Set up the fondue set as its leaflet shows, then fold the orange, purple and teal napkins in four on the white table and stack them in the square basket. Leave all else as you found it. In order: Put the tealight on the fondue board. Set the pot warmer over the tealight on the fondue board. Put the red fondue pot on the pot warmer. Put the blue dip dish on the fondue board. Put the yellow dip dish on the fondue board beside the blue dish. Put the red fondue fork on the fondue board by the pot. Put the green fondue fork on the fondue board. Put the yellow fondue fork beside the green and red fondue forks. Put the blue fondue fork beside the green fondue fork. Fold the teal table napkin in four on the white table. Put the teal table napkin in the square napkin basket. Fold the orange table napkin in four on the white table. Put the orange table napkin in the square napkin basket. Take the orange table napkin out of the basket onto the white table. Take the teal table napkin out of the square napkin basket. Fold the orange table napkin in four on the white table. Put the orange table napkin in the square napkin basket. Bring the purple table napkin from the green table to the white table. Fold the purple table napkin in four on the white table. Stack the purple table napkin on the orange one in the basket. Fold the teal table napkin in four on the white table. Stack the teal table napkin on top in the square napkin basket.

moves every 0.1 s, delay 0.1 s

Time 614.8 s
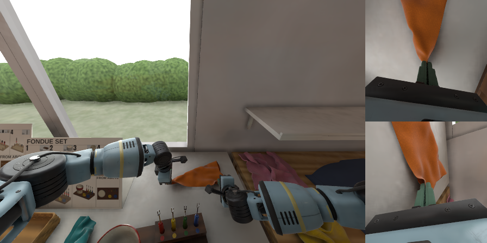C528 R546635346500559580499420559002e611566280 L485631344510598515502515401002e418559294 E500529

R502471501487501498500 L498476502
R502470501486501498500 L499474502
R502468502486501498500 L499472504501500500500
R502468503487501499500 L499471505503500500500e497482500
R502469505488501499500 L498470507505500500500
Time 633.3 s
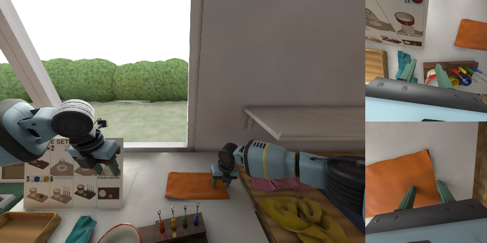C528 R547641343497600500600503499054e598558290 L439582317500599512600501490049e376535268 E500529

hold
hold
R500513499500500499495
hold
hold
hold
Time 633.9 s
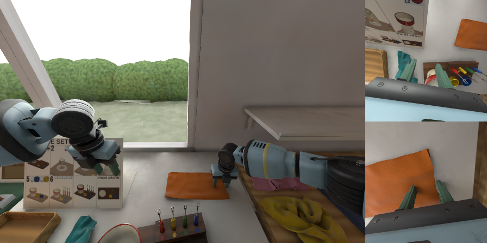C528 R547641343497600501600503499050e598558290 L439582317500599512600501490049e376535268 E500529

R501513499499500499493
Re497502501
R501513499500500499494
hold
R501513498499500499494
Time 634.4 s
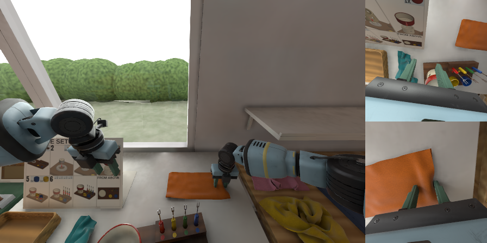C528 R547641343497600501600503500040e598557290 L439582317500599512600501490049e376535268 E500529

hold
R502513498499500499494
hold
R503513498500500498493
hold
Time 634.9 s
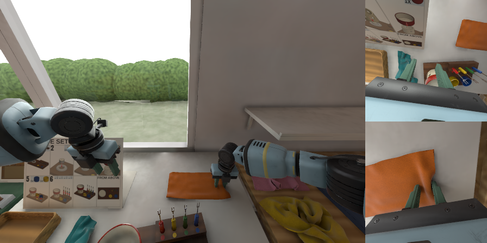C528 R547641343496600500600504500024e598557290 L439582317500599512600501490049e376535268 E500529

R504513498499500498495
hold
R505513498499501498494
hold
R504513498499500498492
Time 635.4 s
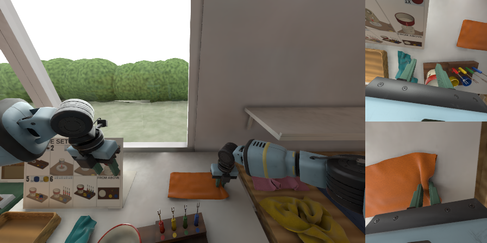C528 R547641343496600501600504499016e598557290 L439582317500599512600501490049e376535268 E500529

R504513498499500498492
R502513497499500499495
R502513497499500499495
hold
hold
hold
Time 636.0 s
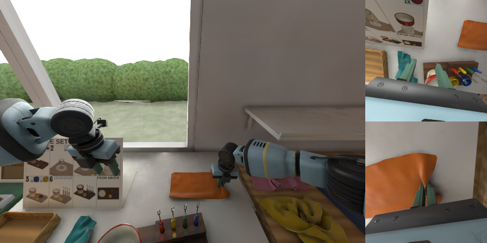C528 R547641343497600501600503499006e598557290 L439582317500599512600501490049e376535268 E500529

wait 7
R500506497499500498500
R498499497
R494490498500499498500
R490480500
R486477500500500499500
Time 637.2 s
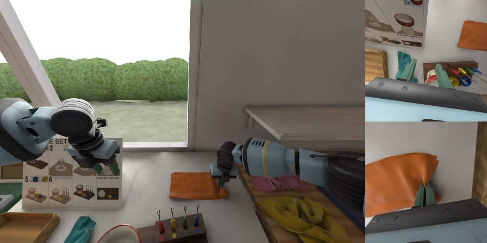C528 R546638341500600500600500500003e597556290 L439582317500599512600501490049e375535267 E500529

R483479500
R482480501e489488505
R482481500e489487505
R481484499
R478486500
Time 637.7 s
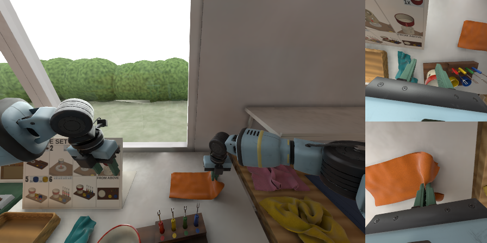C528 R537627342500600500600500500003e593550292 L439582317500599512600501490049e375535267 E500529

R476490501
R475495500
R474498500
R474500501
R474504501
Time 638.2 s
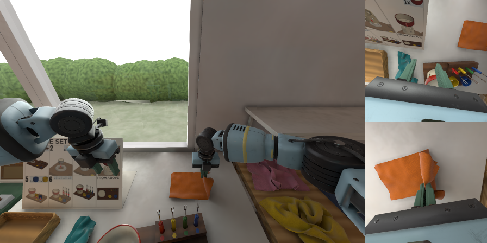C528 R523623342500600500600500500003e583548295 L439581317500599512600501490049e375535267 E500529

R475509500e477504504
R477512500e477505503
R478514501
R479516501
R480519500
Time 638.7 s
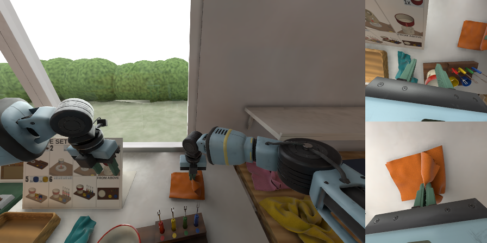C528 R510628342500600500600500500003e571552297 L439582317500599512600501490049e375535267 E500529

R483521500
R486521500
R491518500
R496512500
R499507500
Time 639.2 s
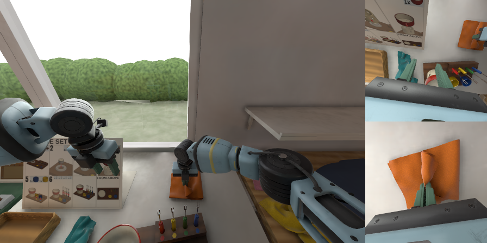C528 R503638342500600499600500500003e561559296 L439582317500599512600501490049e376535267 E500529

hold
hold
hold
R497500500
R493500500
R490500500
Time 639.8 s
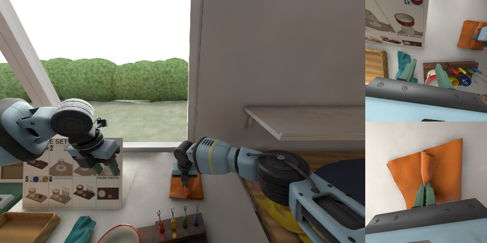C528 R503639342500600500600500500003e560560296 L439582317500599512600501490049e375535267 E500529

R491500500500500500519
R493501500
R493501500500500500532
R493500500
R492500500500500500517
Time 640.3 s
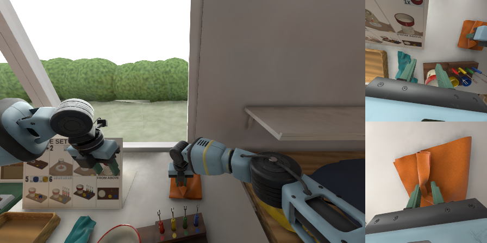C528 R498639342500600500600500500033e555561295 L439582317500599512600501490049e375535267 E500529

R492500500
R491500500500500500512
R491500500
R489500499500500500503
R488500500e487498497
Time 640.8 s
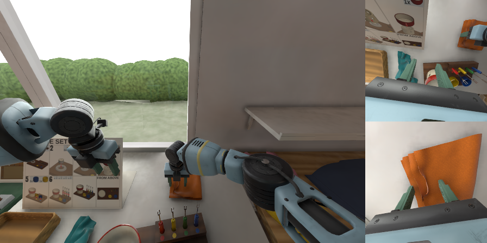C528 R494639342500600499600500499062e550562295 L439582317500599512600501490049e375535267 E500529

R487500500
R486500501
R487500500
R492500500
hold
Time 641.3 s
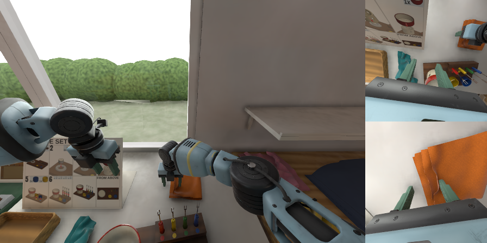C528 R487639342500600499600500499065e542562293 L439582317500599512600501490049e376535267 E500529

hold
hold
R500503500
R499505500
R497504499
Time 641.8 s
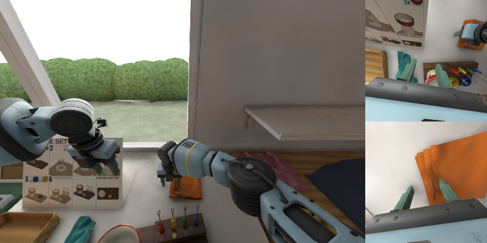C528 R486639342500600500600500499065e541563292 L439582317500599512600501490049e375535267 E500529

R494501499
R493500498
R493500498
R493500498
R493500498
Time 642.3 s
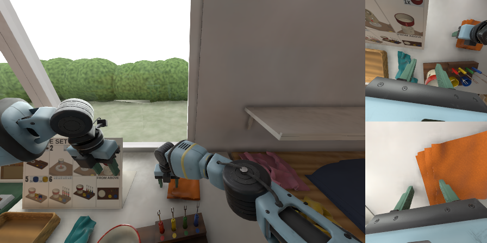C528 R483640341500600499600500499065e538564291 L439582317500599512600501490049e375535267 E500529

R493500499
R493500499
hold
R499501499
hold
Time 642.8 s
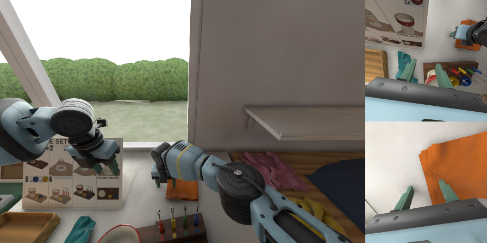C528 R480640340500600499600500499065e534564290 L439582317500599512600501490049e376535267 E500529

hold
R500497500
R499494500
R497495500
R496498499
R494500499
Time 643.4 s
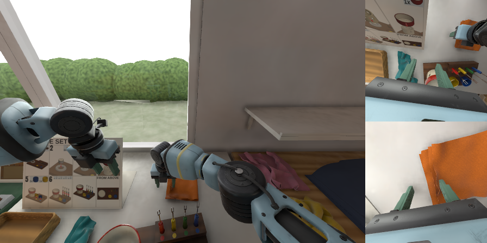C528 R480639340500600500600500499065e534563290 L439582317500599512600501490049e375535267 E500529

R494500499
hold
hold
hold
R504491499501499501497
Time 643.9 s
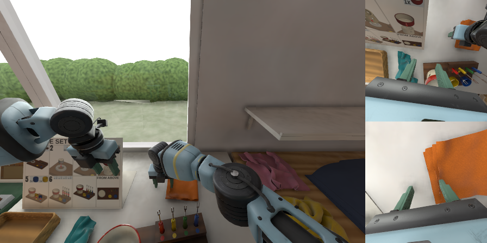C528 R478639340500600499600500499065e532564289 L439582317500599512600501490049e375535267 E500529

R509480498501499501494 L501500501
R517471498e534475515 L503500502
R523468495500500500497 L503500502
R528468494 L503501502
R529470494499500500497 L503501502
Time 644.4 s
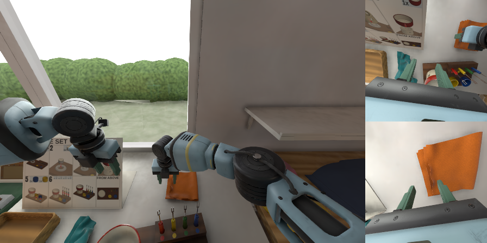C528 R484628338500600501600500500056e546555295 L440582317500599512600501490049e376534268 E500529

R532472494 L503501503
R534473494499500500497 L504502503
R534476493e537480500 L505502503
R535476492 L506503503500499500500
R535477492500497500500 L508503504
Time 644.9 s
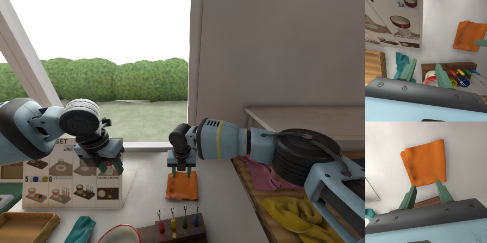C528 R501613335499600501600501500050e567544297 L442582319500599512600501490049e378535270 E500529

R535478491500494500500 L511504506499498500497
R535478491499493500500 L515505509499498499497
R535478490499493499496 L518506510499498499500
R535479490499494499500e533486488 L520507512499497499500e518498515
R536480489499494500500e534488486 L522508513
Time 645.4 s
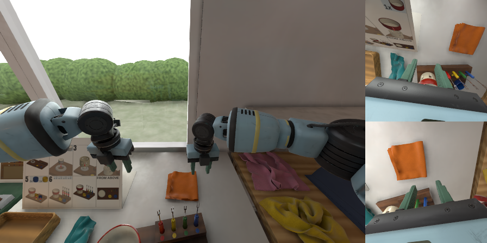C528 R520601331499600501599501510046e588537293 L448585322501599511600500493046e383535275 E500529

R537481489500493500500e535491484 L524509514500498499500
R536483488500493500500e533493483 L526510514499497499500
R536483487499493500500e532491481 L526511514
R536486486499493500496 L525512514499498499497
R537488484500492500500 L524513512499498499497
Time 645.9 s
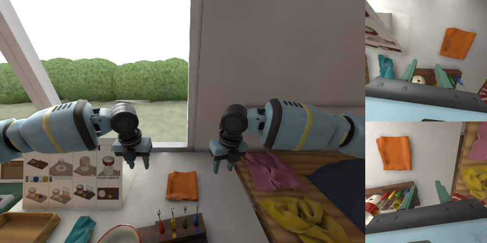C528 R539591324499600501597501522046e606531284 L461590330502600509600499498046e395536284 E500529

R538489483500491500500 L523514511499498498500
R537491482499489499500 L521518509499499498500
R537492480499487499500 L520522508499500498500
R536493479499485500500 L519526508498500498500
R536493478500485500500e527502468 L519529507498500498500
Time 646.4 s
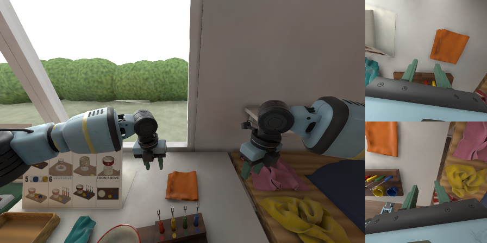C528 R557585316499600500592500538042e623532271 L472598335504600506600496501043e407541291 E500529

R535495478500486500500e525501467 L518531507498500498500
R535495477499486500500 L517534506498500498500
R534496476499486500500 L516537506498500498500
R532498476500487499500 L515536506498500498500e518519504
R525499481500490499500 L512528505499500498500
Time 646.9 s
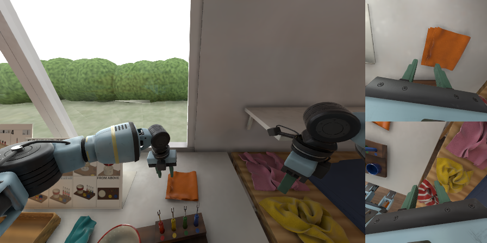C528 R579582303499600500577501564042e637535252 L483617340508600501600492501043e417552294 E500529

R517500488500493500500 L508518502
R508499494 L503509501500500499500
R503500498499499500500
R500500500 L500500501
hold
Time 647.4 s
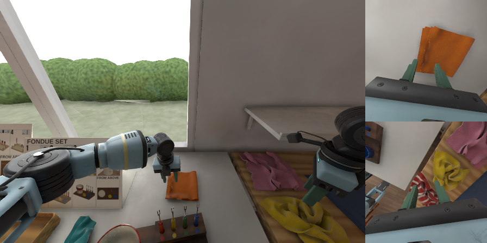C528 R587582297499600500569501572042e642537243 L487626341510600500600490501043e421557295 E500529

L501500500
L501503501
L502508503
L503512505
L504514506
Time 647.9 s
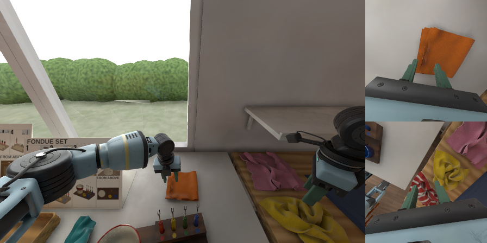C528 R587582297499600500569501572042e642537243 L487627342510600500600490501043e423558295 E500529

L503516505
L503516503
L501516502
L500516501
L500513500
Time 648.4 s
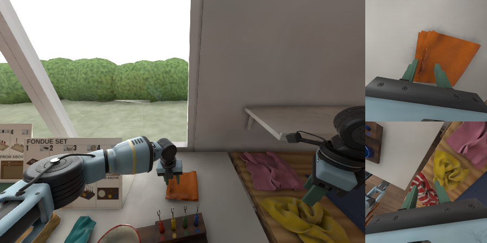C528 R587582297499600500569501572042e642537243 L489635344510600500600490501043e427563295 E500529

L501508500
L501504500
L500503500
hold
hold
L499503500500500499494
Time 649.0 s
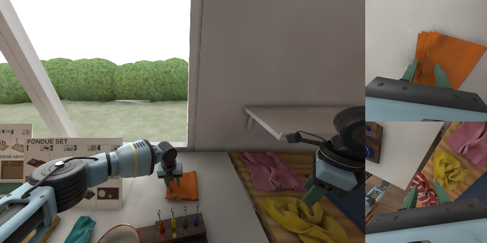C528 R587582297499600500569501572042e642537243 L489639344509600500600491501043e428565295 E500529

L498503500500500498489
L497503500500500497500
L497502499500500497495
L496503499500500497500
L497503500500500496496e493500499
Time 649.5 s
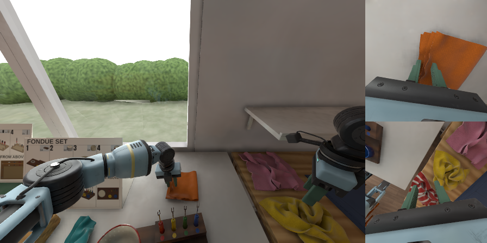C528 R587582297499600500569501572042e642537243 L488639344513599501599487501027e425565294 E500529

L497503500499500496500
L497503500499500497500
L497503500500500498500
hold
hold
